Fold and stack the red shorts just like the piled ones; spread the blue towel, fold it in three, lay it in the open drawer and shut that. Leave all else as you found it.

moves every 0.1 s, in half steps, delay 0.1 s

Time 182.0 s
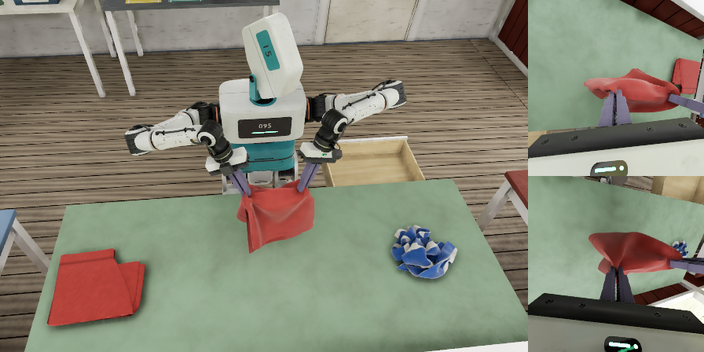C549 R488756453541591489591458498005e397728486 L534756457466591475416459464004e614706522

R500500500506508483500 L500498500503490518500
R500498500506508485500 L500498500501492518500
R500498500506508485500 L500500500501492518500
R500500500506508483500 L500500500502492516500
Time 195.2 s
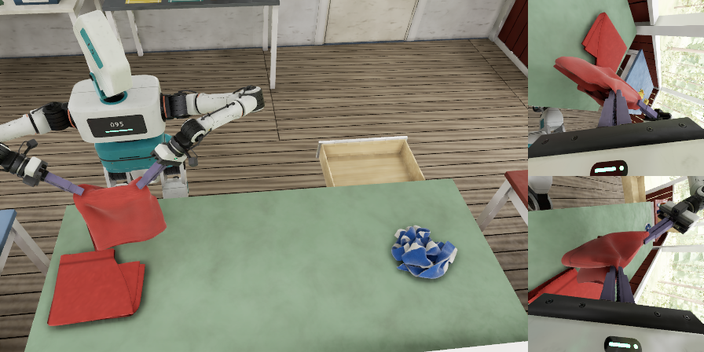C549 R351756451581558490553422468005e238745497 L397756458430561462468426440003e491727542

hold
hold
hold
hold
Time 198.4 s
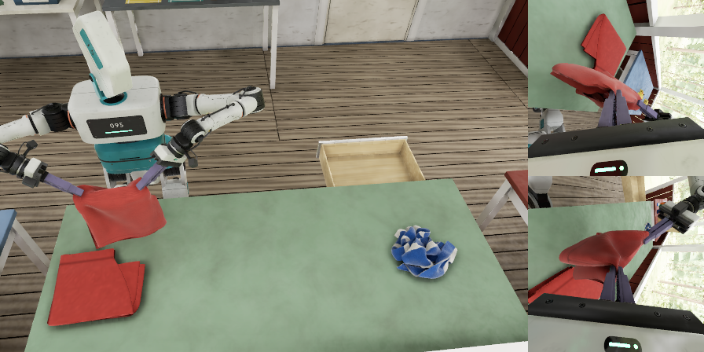C549 R351756451581558490553421468005e238745496 L397756458430561461468426441003e491727541

hold
hold
hold
hold
L500500502
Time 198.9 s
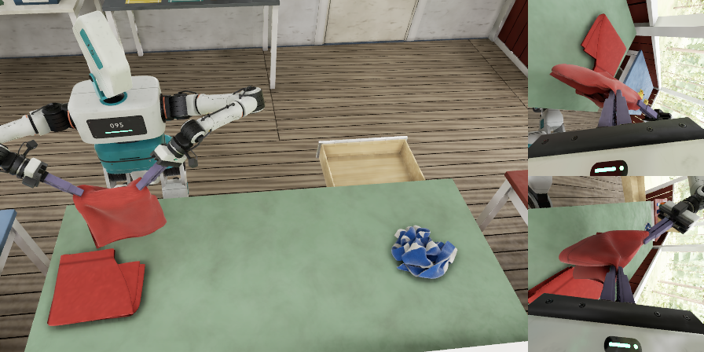C549 R351756451581558490553421468005e238745496 L397756458430561461468426441003e491727541

R499500504 L499500504 B501500500
R496500511 L497498509 B504500501
R496498515 L498498512 B507500502
R496498517 L498500516 B509500502
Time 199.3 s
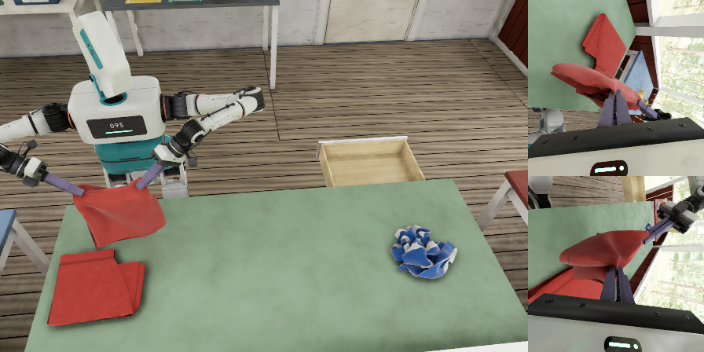C549 R351756452581558490553421468005e238745496 L397755459431561461469426441003e492727541

R495498521 L497500521 B510500502
R494500525 L494498525 B512500503
R492500527500502500500 L492498527500502500500 B514500504
R492500527 L492500526 B515500504
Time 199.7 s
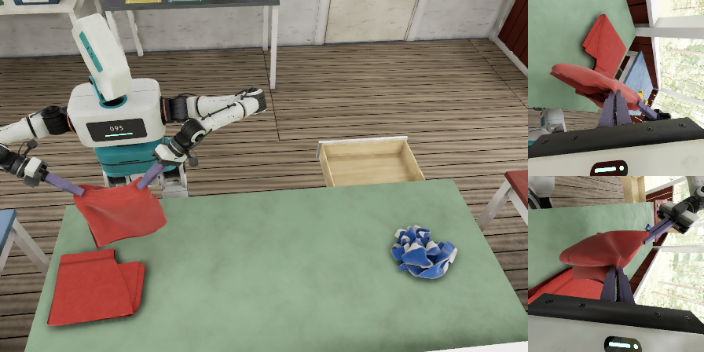C549 R351756452581558490553421468005e237745493 L397755459431560461469426441003e494728540

R490498530 L492500527 B515500503
R489498532 L490500530500502500500 B515500503
R488498530500502500500 L490498528 B514500504
R492500527 L492498526500502500500 B514500504
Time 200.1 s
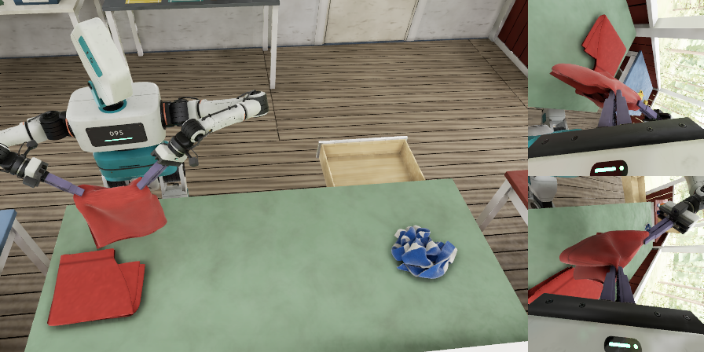C549 R351756452581558490553421468005e235746490 L397756459431560461469426440003e496730538

R492500527 L494500525 B513500503
R491500524502502500500 L493500521500502500500 B512500503
R491498520 L493500519 B510500502
R492498517 L494500515500502500500 B508500502
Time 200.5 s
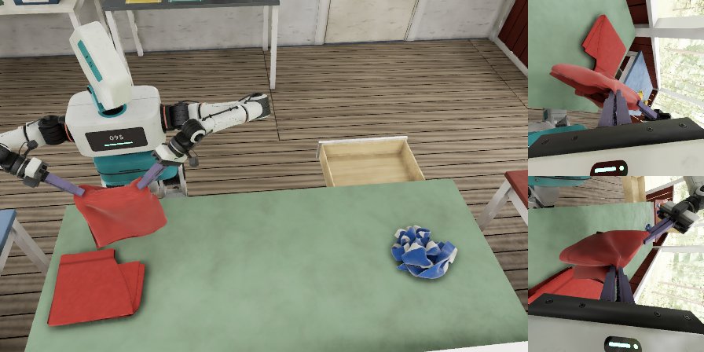C549 R351756452581558490553421468005e235746488 L398756459431560461469426441003e497731536

R496500513 L496498511 B506500502
R497500507 L497498507 B504500501
R496500503500502500500
L498500500
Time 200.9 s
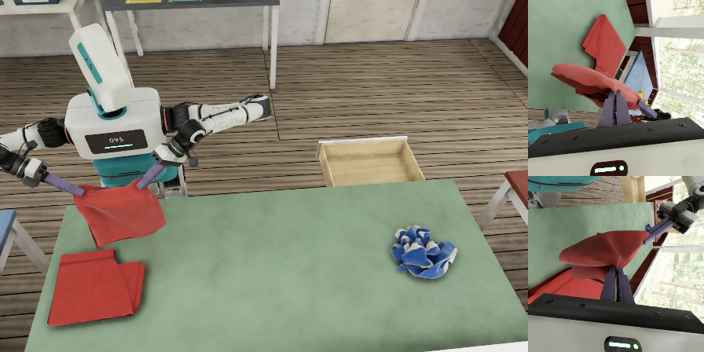C549 R351756451581558490553422468005e234746488 L397756458431560461469426441003e498731535

R498498500
R498498500
L500498500
hold
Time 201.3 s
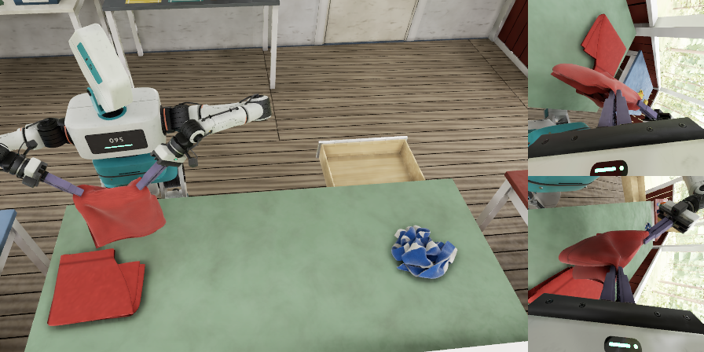C549 R351756452581558490553422468005e234746488 L397756458431560461469426441003e498731534

hold
R500500500 L500500500
hold
hold
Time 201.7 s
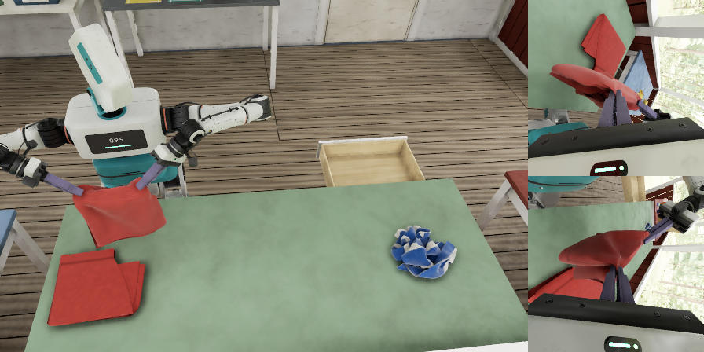C549 R351756452581558490553422468005e234746488 L397755458431560461469426441003e498731534

hold
hold
hold
hold
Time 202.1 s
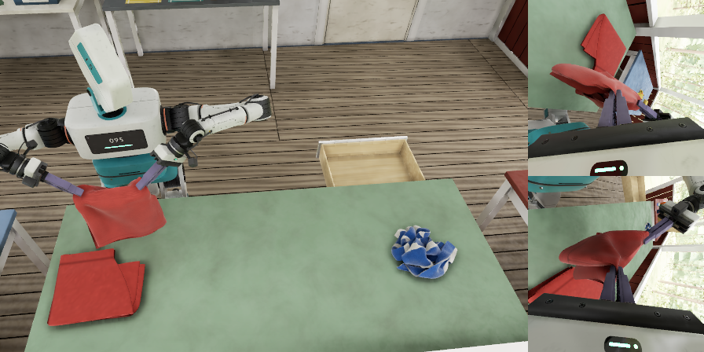C549 R351756452581558490553422468005e234746488 L397756458431560461469426441003e498731534

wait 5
R483500496 L483500496
R467502495500502500500 L467502493
R459502494 L460504492
R459502494 L463502493500500502500
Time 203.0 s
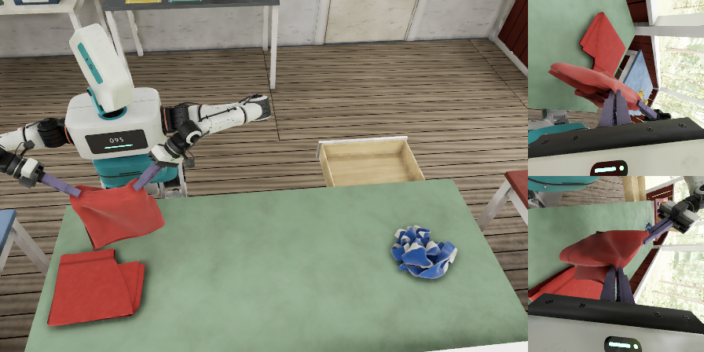C549 R346756451580558489553421467005e232747493 L392756457431561461469426441003e496727529

R461502494502502500500 L463502493
R462504491 L462502491
R460504492500502500500 L462504491
R461502494500502500500 L462504491e480470473
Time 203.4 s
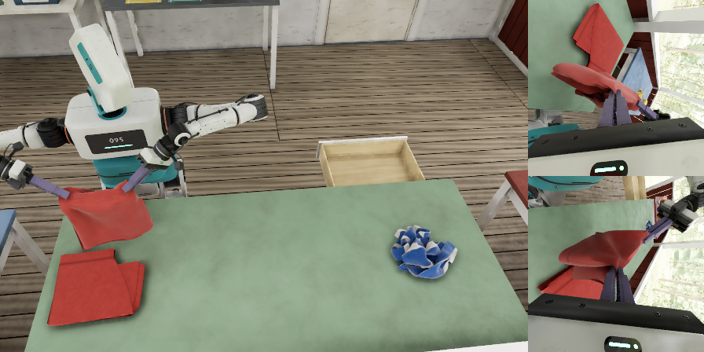C549 R338757449581558489552422466005e229748501 L384757455430560461469426440003e493721523

R461502494 L463502493500502502500e476468473
R461504494502502500500 L462502491e476470473
R462502491 L462502491e476472471
R460502492500502500500 L463502493
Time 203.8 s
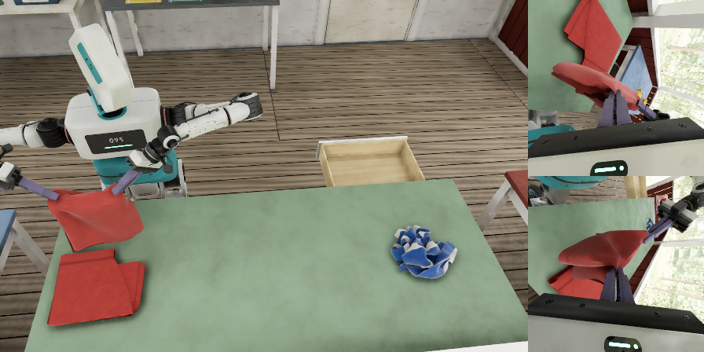C549 R329757448581558488551421465005e228748507 L375758453429560462469426440003e487714516

R461504494500502500500 L463502493
R465506493 L466504491
R480512487500502500500 L480510487
R495518482 L495518482
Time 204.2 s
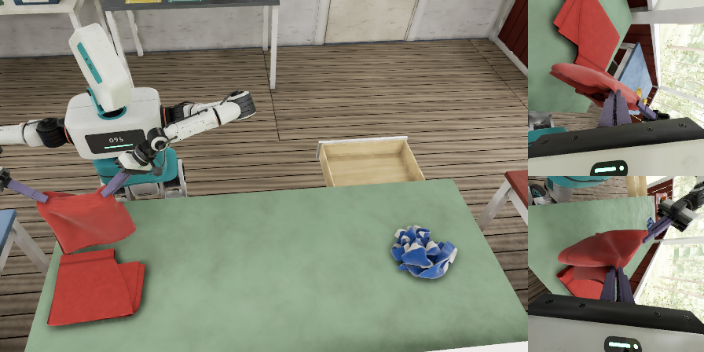C549 R321759446581558487551421465005e227748512 L367759451429560462469426440003e481709510

R503520481 L505522481
R503522481 L506522483
R501522482 L504522483
R501520482 L503522481
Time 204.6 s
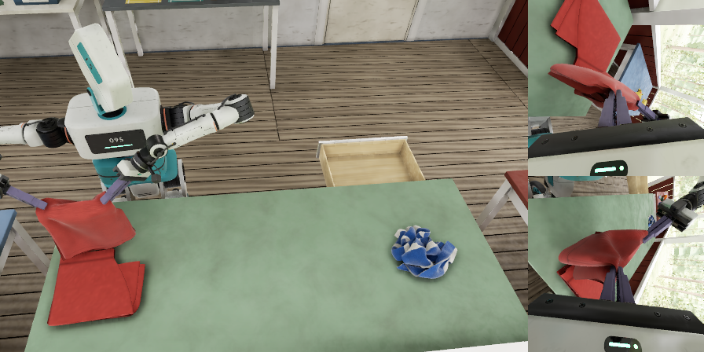C549 R321764442580558487551421465005e228748510 L368763447429560462469426440003e481712507

R503520479 L505520477
R504520475 L504518475
R502518473 L504518475
R502518473 L504518475
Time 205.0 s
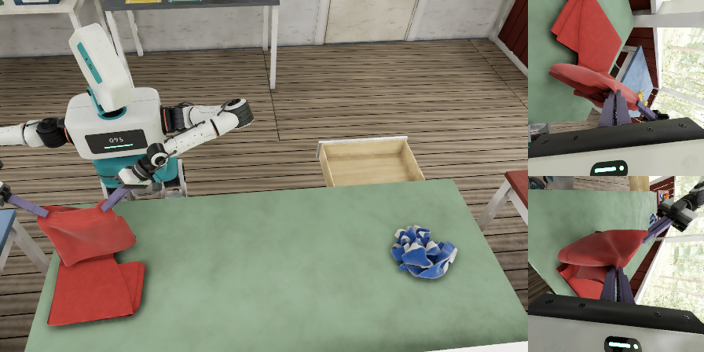C549 R322768437581558487551421465005e228748506 L369768442429560462469426440003e481714504

R504518475 L504518475
R502518475 L504518473
R502520475 L504518475e496510486
R502520473 L504518475e496510488
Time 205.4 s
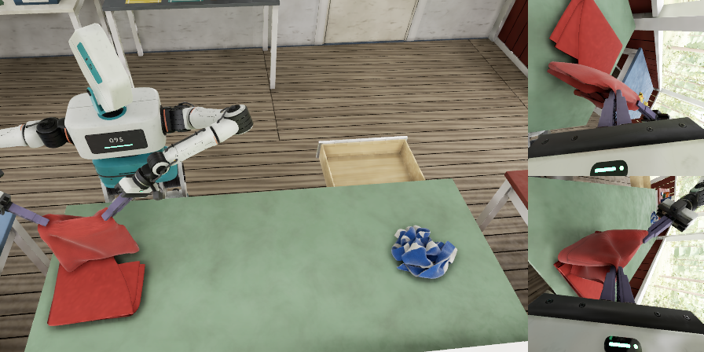C549 R323772431581558487551421465005e229749501 L369772436429560462469426440003e480718500

R504518475 L504520475e496512486
R502518475 L504520475
R503520477 L504520475
R502520475 L505520477
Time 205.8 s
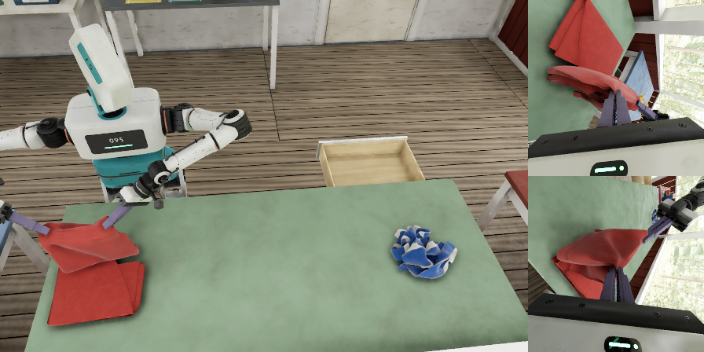C549 R324776426581558487551421465005e230750498 L370776432429560462469426440003e479720498

R502520475 L504520475
R502520475 L504518475
R502520475 L504518475
R502520475 L504520475
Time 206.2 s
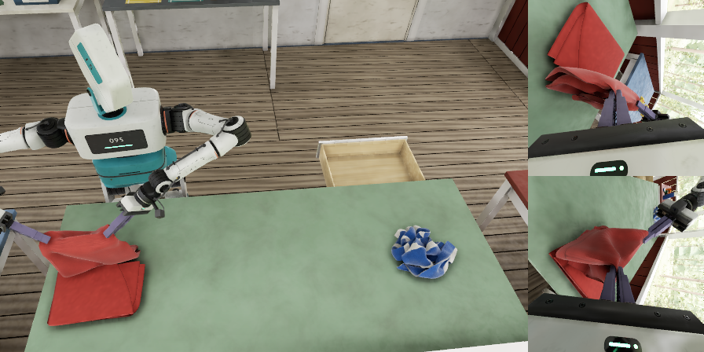C549 R325781420581558487551421465005e232751492 L371781426429560462469426440003e479725493

R504520475 L502522475
R504520475 L504520475
R502520473 L504520473
R502522473 L504522473
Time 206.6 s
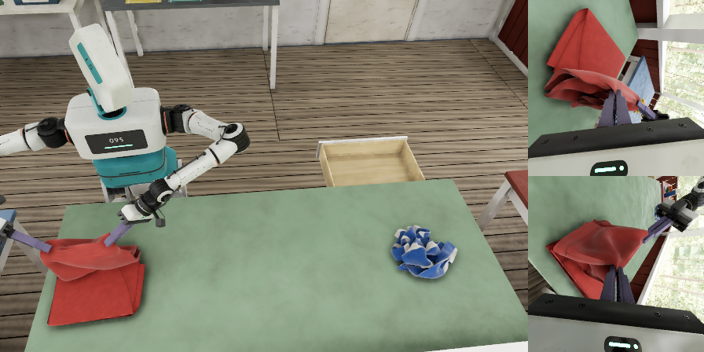C549 R326786414581558487551421465005e234753488 L372786420429560462469426440003e477730490

R504522473e511500476 L504522473
R504520473 L504520473
R504518473 L506520473
R502522473 L506522475
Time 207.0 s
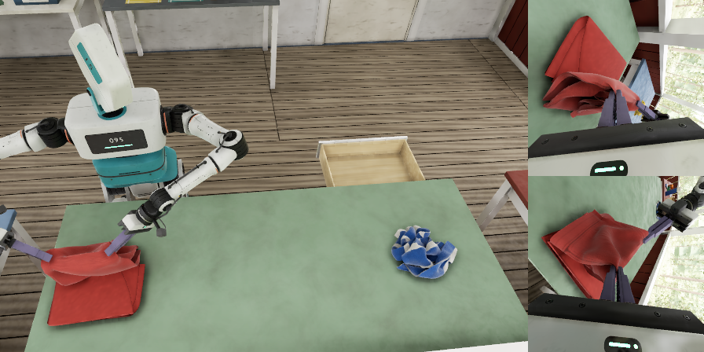C549 R327791408581558487551421465005e237754483 L373791414429560462469426440003e476736487

R502522473 L504522473
R502520475 L502520475
R502512486 L502512486
hold
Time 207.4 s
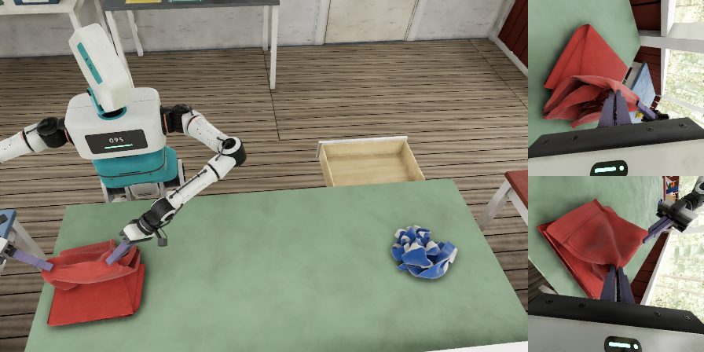C549 R327795403581558487551421465005e239756479 L374795408429560462469426440003e475740485

hold
hold
hold
R501506490 L502508490
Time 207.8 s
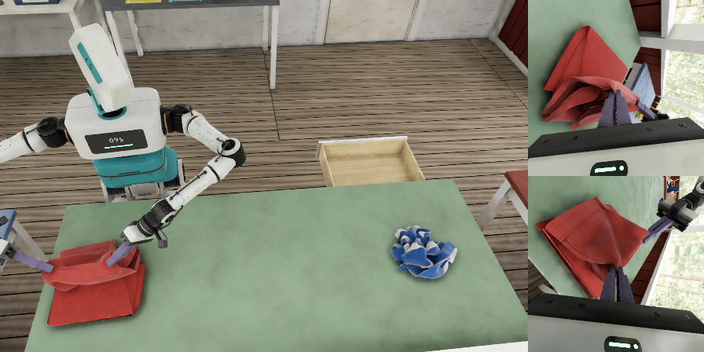C549 R327795403580558487551421465005e239756479 L374795408429560462469426440003e475740485

R501514480500502500500 L503514481
R502520475 L505520477500498502500
R503518477500502500500 L505518477
R503518477 L503518477498498500500
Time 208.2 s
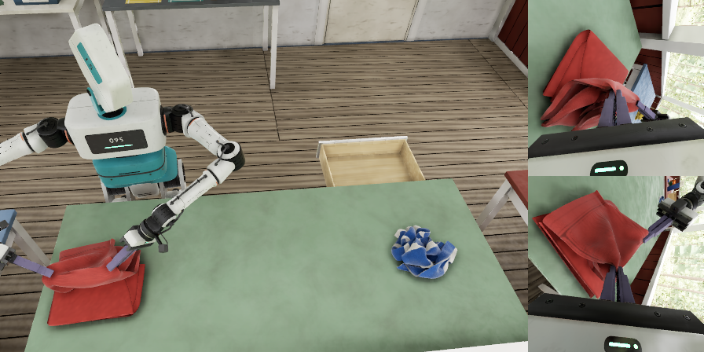C549 R328798399581558486550421464005e241757475 L374799404429559462470426440003e473745483

R503518477502502500500 L505518477e491512491
R501518478 L505518477500498500500e488510490
R501518478500502500500 L503518479
R501518478500504500500 L503518479500498500500
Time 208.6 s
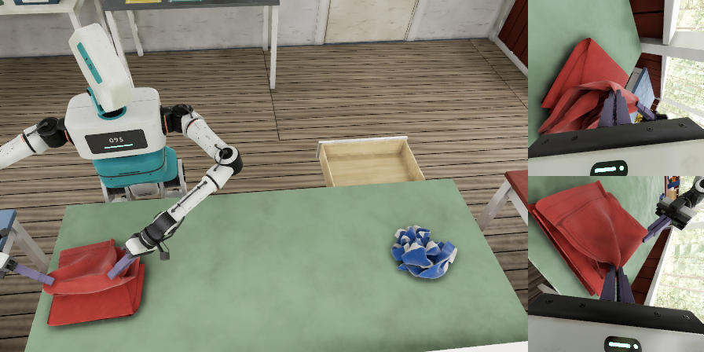C549 R328802394581558486550421463005e244759472 L375802400429559461471425440003e472747481

R503518477 L505518477
R500518476 L505518477
R501518478500502500500 L505518477500498502500
R501516480 L505516479
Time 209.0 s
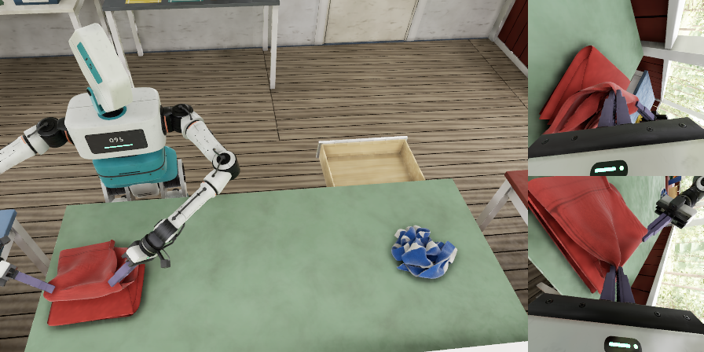C549 R329807389581557485549421462005e248762468 L376806394429559460472425440003e469753479

R501516482500504500500 L504514483500498500500
R502514484e509500491 L504514483500498500500
R502514484502502500500e512500488 L504514483500496500500
R501514482502502500500e514506488 L504516483
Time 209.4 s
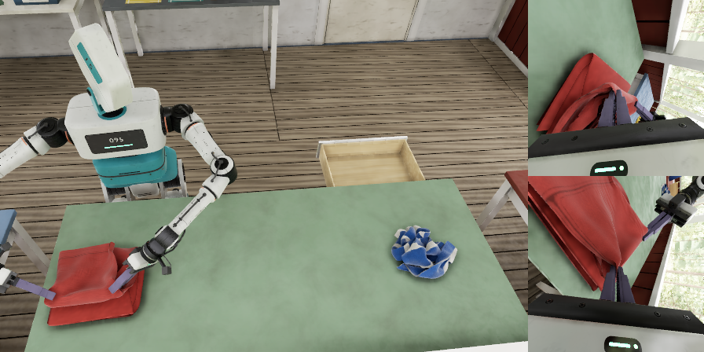C549 R330810385581557484548421461005e251762465 L376810391429558460473425439003e466756478

R501516482e514506488 L504516483500498500500
R499514482500502500500 L504514483500498502500
R502514484500504500500 L504514483
R502514484502504500500 L503514481502498500500
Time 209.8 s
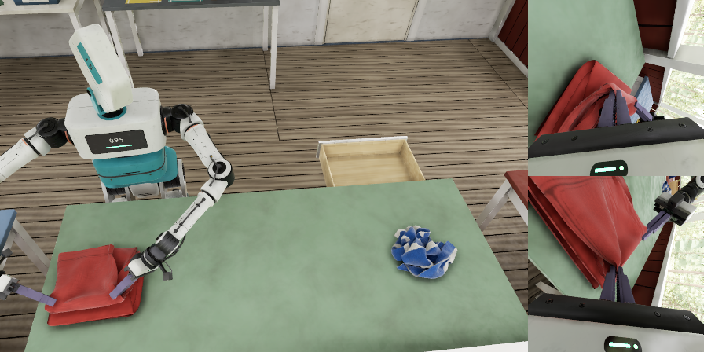C549 R330813381581557484548422460005e254764463 L377813387429558459475425438003e464760476

R500514484 L504514483502498500500
L502508490
R499502496
hold
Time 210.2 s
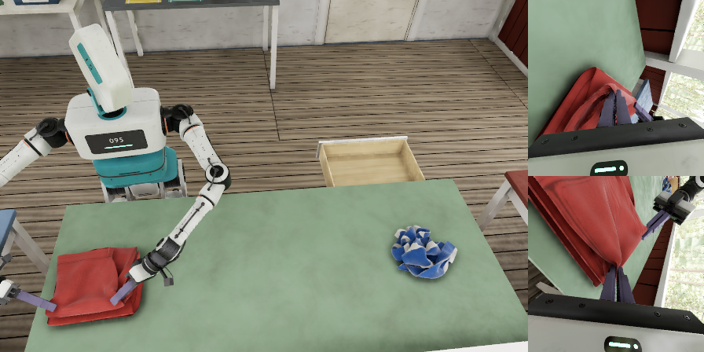C549 R330816379581557484547422459005e256765461 L377815384429558459475426438003e462762475

hold
hold
L502500500
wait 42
R500500498
R501502492496500501500 L503500493496500499500
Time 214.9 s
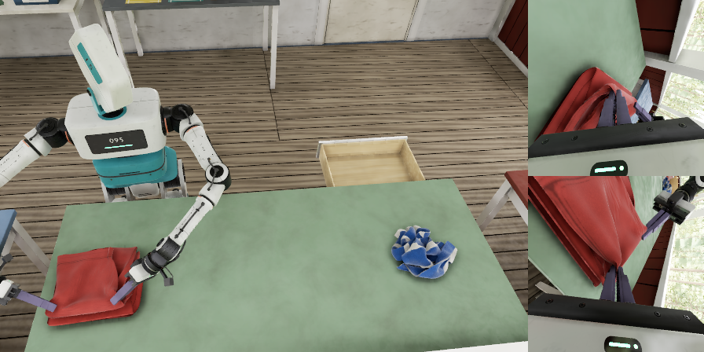C549 R331816379581557484547422459005e256765461 L377815384429558459475426438003e462762475

R500502488492500499500 L504502487491500497500
R500502486490500499500 L504502483490500498500
R500502484490500499500e504514501 L502502484490500498500
R500502484490500499500e506516499 L504500485490500498500
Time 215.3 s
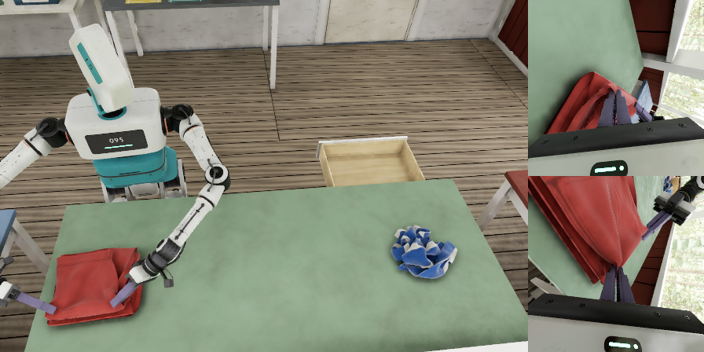C549 R331816376581555481547419465005e258767461 L378816381430556456474422443003e461763475

R502502486490500499500 L504500485491500497500
R502500484490500499500 L506502485491500497500
R500502486490500499500 L504504485492500499500
R501506492 L502506490494500499500
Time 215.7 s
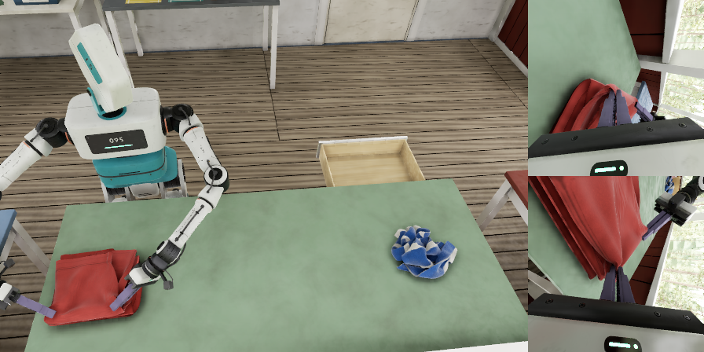C549 R331816373581553477547416471005e259769460 L378816378430554453472419448003e460765475

R499510496 L501508496
R499512496e506512499 L502512500
R500512498e506516499 L502514500
R498510498
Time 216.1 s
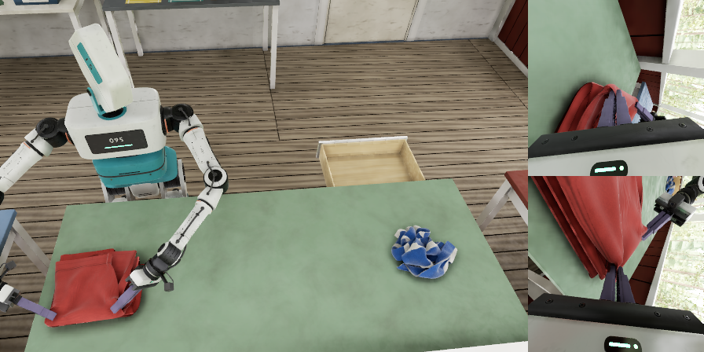C549 R332818372582553477547416472005e260771460 L378818378431554452472419449003e460767475

hold
hold
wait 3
R498502500500500502510 L502502498500500500510
R498502500500500502513 L502502498500500500514
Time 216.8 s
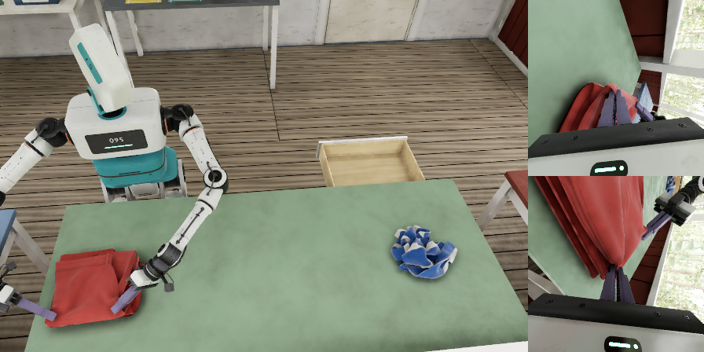C549 R331819372582553477547416472005e260772460 L378819378431554452472419449003e460767475

L502500500
R498502500500500502522 L502498500500498500517
R498502500
L500504500500500500500
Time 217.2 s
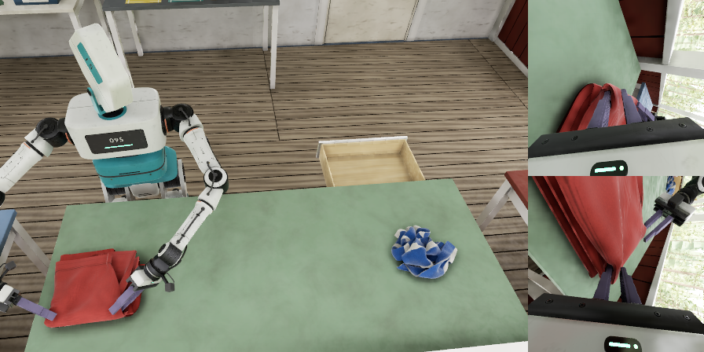C549 R332817372582553477547416473025e260772460 L379818378431553451473418449025e460767475

R490514501 L504502501
R484514502 L510502502
R482512503 L512502502
R482512503 L512500502
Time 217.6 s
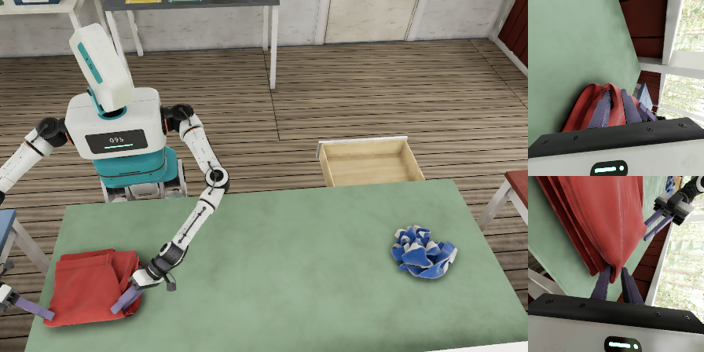C549 R330817372582553477547416473025e260772460 L380818378431553451473418449025e461767476

R482510503 L514500502
R484508502500500502503 L512500502500500500503
R486506502 L512500502e509492503
R484504502 L514498502
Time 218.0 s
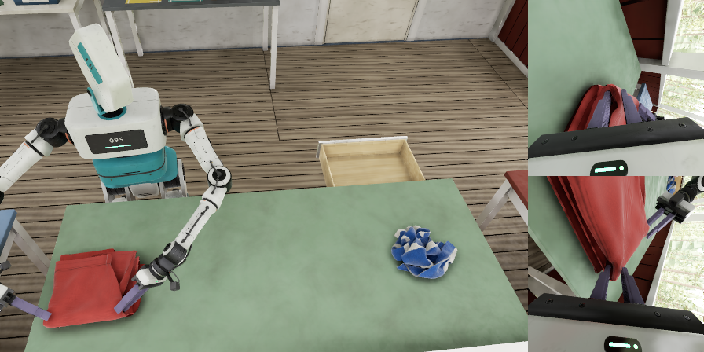C549 R326818372581553476547416473026e259772461 L383818379430553451473418449028e463767477

R480502503502500502500 L519498503
R480496503 L521496505
R480490501 L523494507
R478492501 L521492507
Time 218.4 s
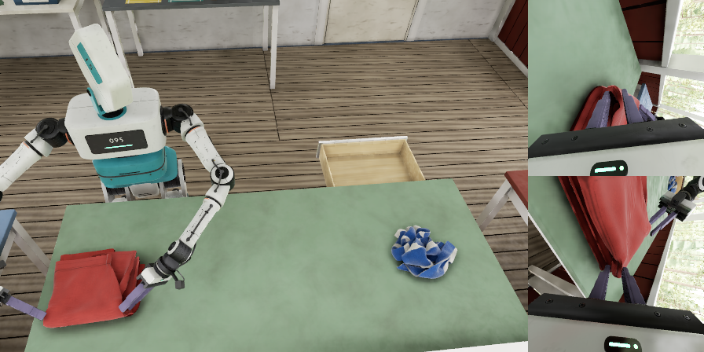C549 R322818373581554477548417472028e257771462 L388817380431553451473418449028e466766479

R478492501 L519492505
R478494501500500500503 L521492505
R478494501 L521492505
R478494503 L521494505
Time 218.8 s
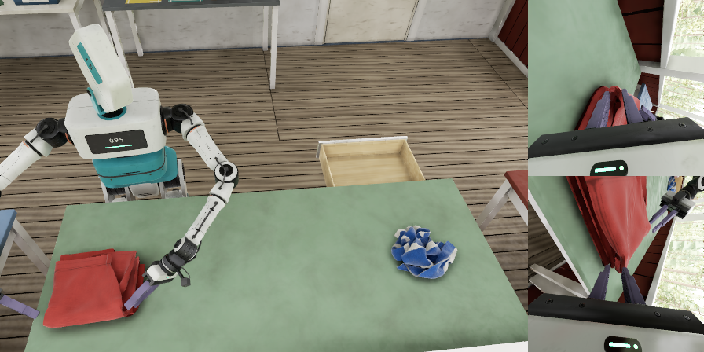C549 R317816373581554477548417472029e256770463 L393816381431553451473418449028e470766481

R488496502 L513498504
R496498501
L500500500
hold
hold
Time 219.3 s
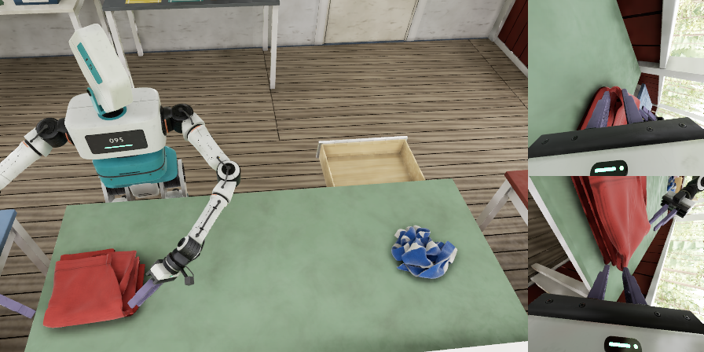C549 R315815373581554477548417472031e255770463 L394815382431553451473418449028e471766482

hold
hold
hold
R502502500
R502502498
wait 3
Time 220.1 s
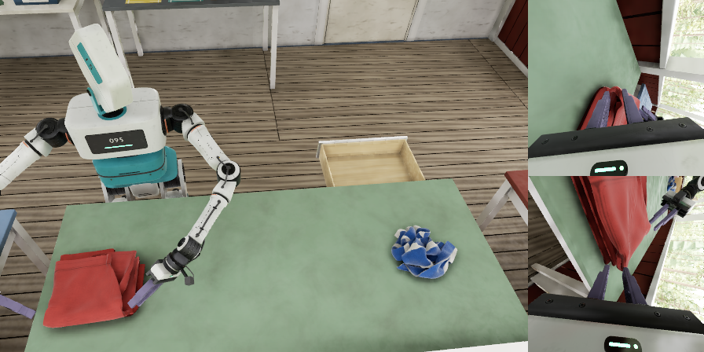C549 R315816373581554477548417472031e256770463 L394815382431553451473418449028e471766482

R493480507500500500506 L505482507500500500508
R486460512500500500512 L512462514500502500515
R482450515e474474518 L515452518
R484452515500500498519e476474516 L513454516502500500521
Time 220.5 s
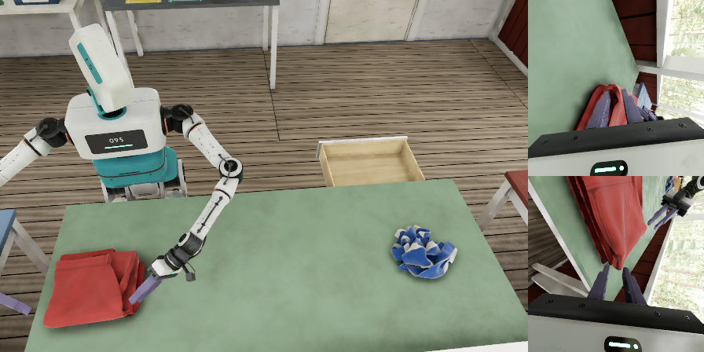C549 R313809375581554477548417472034e252767466 L396808384430553452472418450028e474762484

R484454515 L513456516
R484456516500500500508 L509456517500502498529
R485466520507508505500 L489462522502508490500
R487478522516516512507 L469472525505514479508e485444482
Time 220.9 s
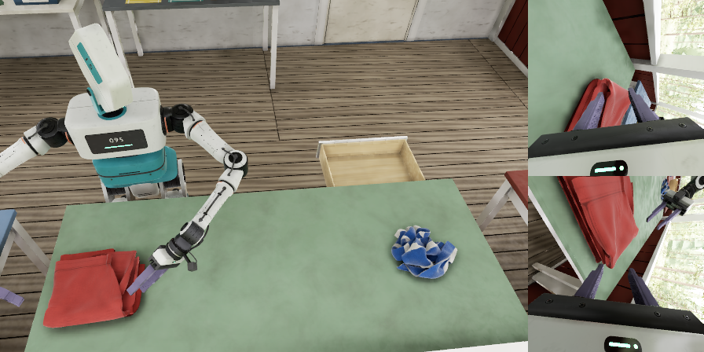C549 R309799379580555475548418469058e246762470 L397799388431556454468420449057e477755486

R487482524518518515500 L457476527504516475500
R487482524518520515508 L459478526504516473508
R485484524518520515500 L462478528506516473500
R485482524518518515508 L460476528506514473507
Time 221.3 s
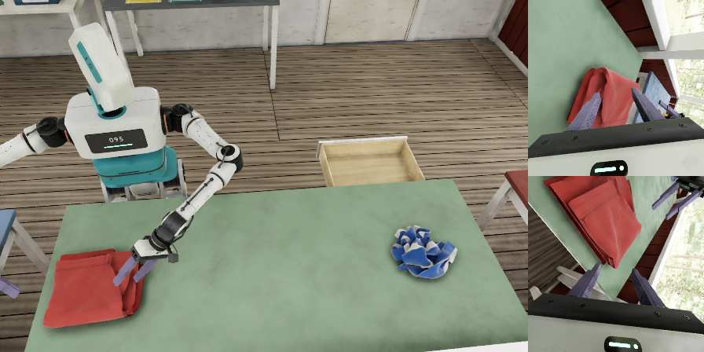C549 R306796384568568473551429451073e242756475 L388794394439571464447430452074e471742481

R486482526518518515500 L459476526506514473500
R488482526518520515508 L461476526506516473508
R486484526520520513500 L461476526504516475500
R486482526520520513508 L461476526504516475508e441452483
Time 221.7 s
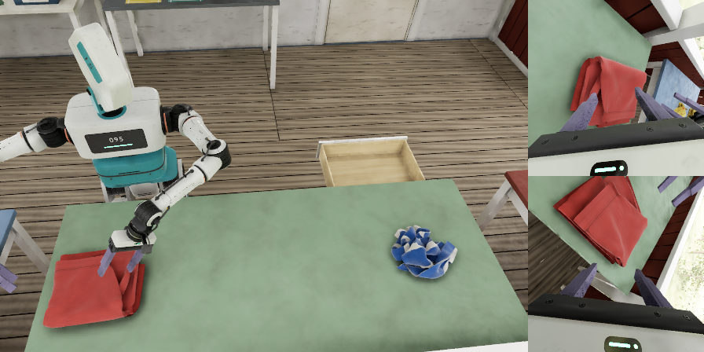C549 R304792389557578473550441436089e240753477 L381789399450582473431443455089e463734477

R486482528518520515500 L463474526506516473500
R486482528518518515507 L462472528506516473508
R488482528518518515500 L462474528504514475500
R488482528518518515508 L463474526504514475508
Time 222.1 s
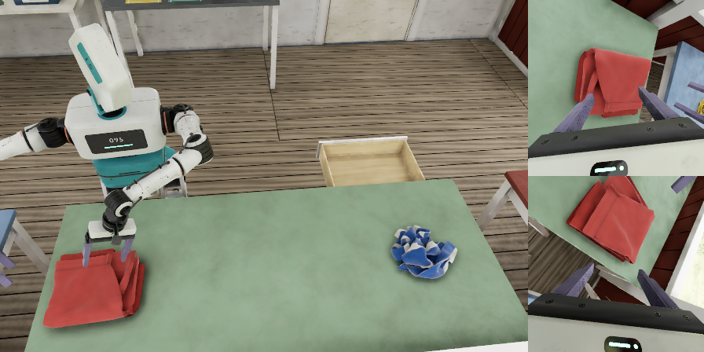C549 R300787396542588478544459420104e241749476 L371783406467593482415463463104e445723473

R486480528518520515500 L463474524504516473500
R486480528518520515508 L461474526506516473508
R488480528518518515500 L461474526506516475500
R488482526518518513500 L467474523505514477500
